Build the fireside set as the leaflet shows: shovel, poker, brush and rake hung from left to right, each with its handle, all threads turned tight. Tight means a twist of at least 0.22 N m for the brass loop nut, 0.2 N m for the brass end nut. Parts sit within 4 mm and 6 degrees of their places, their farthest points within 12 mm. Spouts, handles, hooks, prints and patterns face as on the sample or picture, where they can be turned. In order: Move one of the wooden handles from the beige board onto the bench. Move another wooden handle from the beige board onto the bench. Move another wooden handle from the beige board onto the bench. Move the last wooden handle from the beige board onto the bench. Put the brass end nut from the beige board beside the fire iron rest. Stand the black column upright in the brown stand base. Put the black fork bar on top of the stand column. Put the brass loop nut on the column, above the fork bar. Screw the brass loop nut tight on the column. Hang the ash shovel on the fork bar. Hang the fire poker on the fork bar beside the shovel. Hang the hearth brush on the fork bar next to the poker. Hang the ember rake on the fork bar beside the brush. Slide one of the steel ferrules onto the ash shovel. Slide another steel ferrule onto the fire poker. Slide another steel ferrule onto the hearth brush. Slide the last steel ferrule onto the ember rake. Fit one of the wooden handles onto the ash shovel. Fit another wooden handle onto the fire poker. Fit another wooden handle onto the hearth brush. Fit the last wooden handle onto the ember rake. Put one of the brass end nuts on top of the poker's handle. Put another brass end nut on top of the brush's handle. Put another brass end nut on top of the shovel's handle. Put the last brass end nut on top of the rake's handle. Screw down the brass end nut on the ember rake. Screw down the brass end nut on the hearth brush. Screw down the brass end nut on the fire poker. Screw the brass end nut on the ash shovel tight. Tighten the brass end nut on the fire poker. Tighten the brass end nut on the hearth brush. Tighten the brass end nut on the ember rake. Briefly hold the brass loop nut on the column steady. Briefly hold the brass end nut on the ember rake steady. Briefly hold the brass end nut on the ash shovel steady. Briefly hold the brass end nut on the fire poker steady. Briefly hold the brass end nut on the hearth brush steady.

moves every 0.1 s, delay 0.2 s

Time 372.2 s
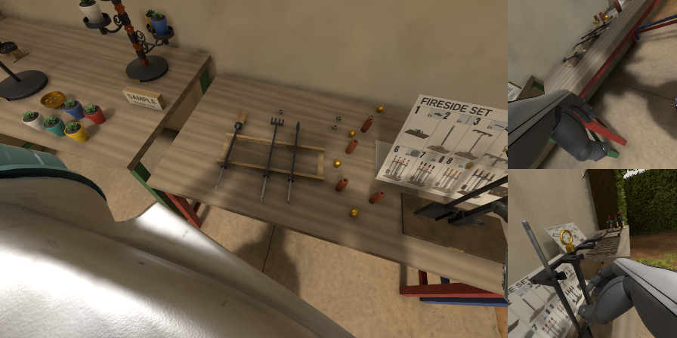C559 R626600289521560577597500474028t515526624i521568625m504569625e583607194 L414675294500600500446500416049t515485624i521421626m504421625e398576225 E533559

R494498495487488508500
R490498493489487507500
R487499492490485507500e516489493
R484500491492484507500
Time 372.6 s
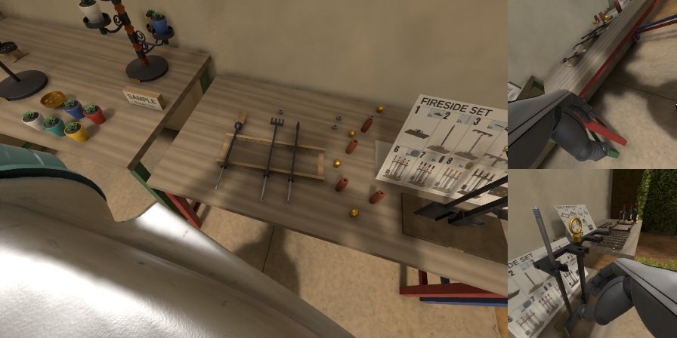C559 R624599286502576565599507489028t515526624i521568625m504569625e591602196 L414675294500600500446500416049t515485624i521421626m504421625e398576225 E533559

R483500490494483507500
R481500490495482507500
R481499490497482506500
R481500490499482505500
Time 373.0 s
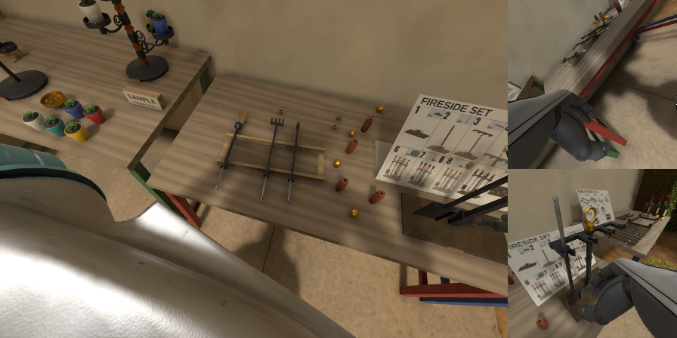C559 R616599282480582554598516512028t515526624i521568625m504569625e596598193 L414675294500600500446500416049t515485624i521421626m504421625e398576225 E533559

R481500490501481503500
R481500491503481502500
R481501491505482501500
R482501492507483499500
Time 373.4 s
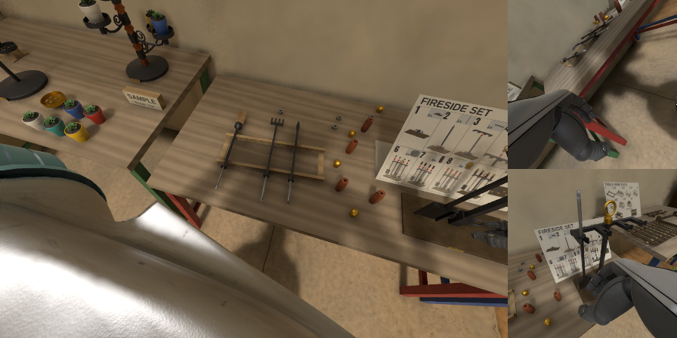C559 R607599277461581545590522538028t515526624i521568625m504569625e597596186 L414675294500600500446500416049t515485624i521421626m504421625e398576225 E533559

R484502492509483498500
R485506492511484497500
R487512492512485496500
R488519491512487493500
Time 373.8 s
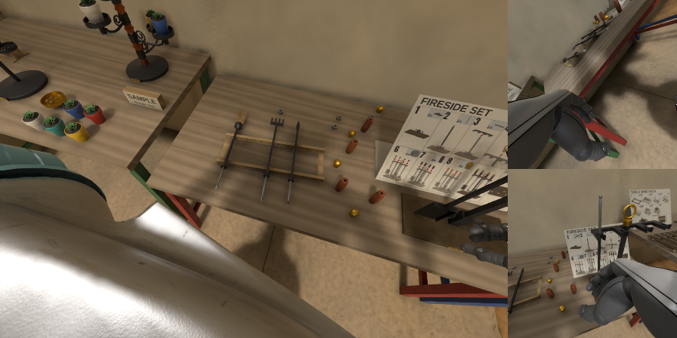C559 R599600273452577543577515561028t515526624i521568625m504569625e593596176 L414675294500600500446500416049t515485624i521421626m504421625e398576225 E533559

R490525491513489491500
R492532491513491490500
R495538491513493489500
R497543490514494488500
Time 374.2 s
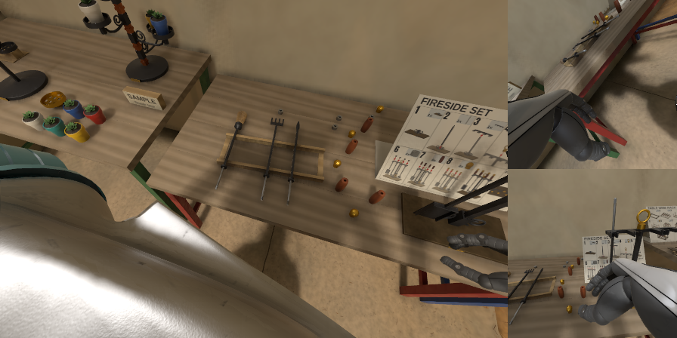C559 R594609270451573547565494576028t515526624i521568625m504569625e581597164 L414675294500600500446500416049t515485624i521421626m504421625e398576225 E533559

R498545491514496487500
R500542491512498487500
R501538492510499489500
R502537492510499489500
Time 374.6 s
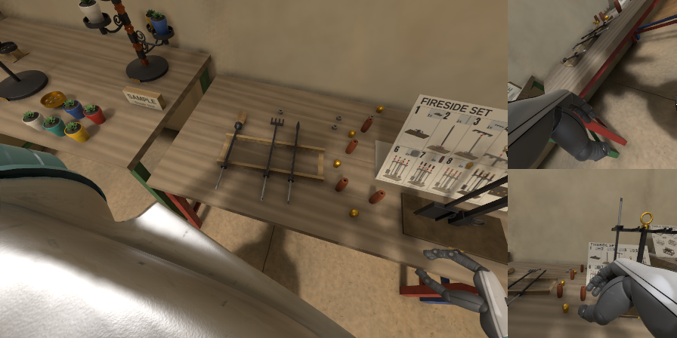C559 R593626267460571558556469577028t515526624i521568625m504569625e571595155 L414675294500600500446500416049t515485624i521421626m504421625e398576225 E533559

R501541492512498488500
R500541493512497488500
R499533495510498490500
R500522497507499493500
